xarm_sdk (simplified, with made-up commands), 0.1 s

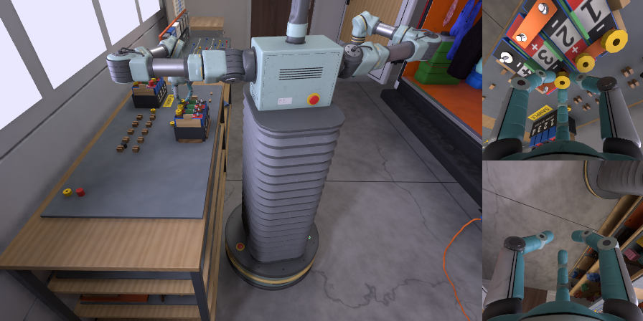R 328 -421 232, 0 0 -100, 33 94 0, 34, tips 0 -25 146, 22 12 147, -22 12 147. L 295 425 166, 0 0 -100, -93 36 0, 26, tips 0 21 146, 18 -11 147, -18 -10 146. Base. Camera -864 331 729, 76 -13 -64, -16 -99 1
right.set_servo_cartesian([328.3, -420.9, 232.0, -180.0, -0.1, 160.7])
right.set_gripper_position(204)
right.move_thumb(0.0, -25.2, 146.4)
right.move_index(21.8, 12.5, 146.8)
right.move_middle(-21.5, 12.4, 146.9)
left.set_servo_cartesian([294.8, 425.0, 166.2, 179.8, 0.1, -111.4])
left.set_gripper_position(156)
left.move_thumb(0.0, 21.1, 146.4)
left.move_index(18.3, -10.7, 146.6)
left.move_middle(-18.1, -10.4, 146.4)
base.move(0.0, 0.0, 0.0)

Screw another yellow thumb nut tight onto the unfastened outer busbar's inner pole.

right.set_servo_cartesian([328.3, -421.1, 231.9, -180.0, -0.1, 160.7])
right.set_gripper_position(207)
right.move_thumb(0.0, -24.9, 146.4)
right.move_index(22.2, 13.1, 146.8)
right.move_middle(-22.2, 12.9, 147.0)
left.set_servo_cartesian([294.7, 425.0, 164.1, 179.8, 0.1, -106.4])
left.set_gripper_position(155)
left.move_index(18.2, -10.7, 146.5)
left.move_middle(-18.1, -10.3, 146.3)
base.move(0.0, 0.1, 0.0)
